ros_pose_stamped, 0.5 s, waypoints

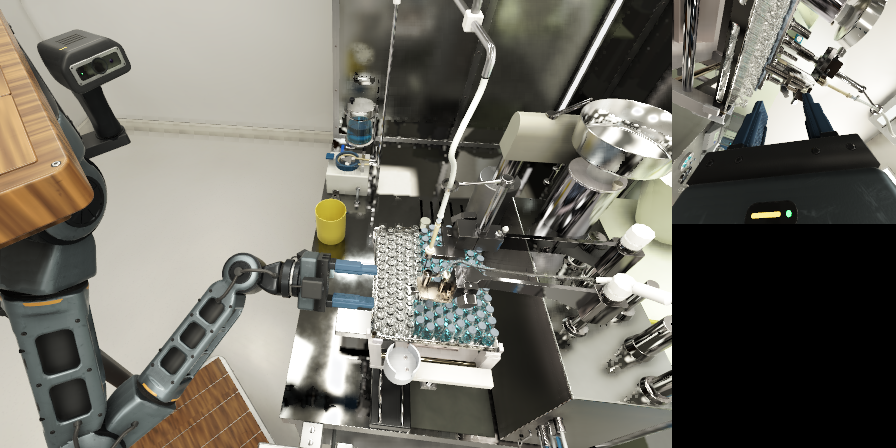R 651 -277 1132, 71 -71 -1, 44 43 78, 50. Camera 399 -500 1686, 41 51 -76, 78 -62 0
pose: {position: {x: 0.6514, y: -0.2768, z: 1.1317}, orientation: {x: 0.530, y: 0.472, z: 0.041, w: 0.703}}
gripper: {position: 0.0505}

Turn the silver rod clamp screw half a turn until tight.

finished: true
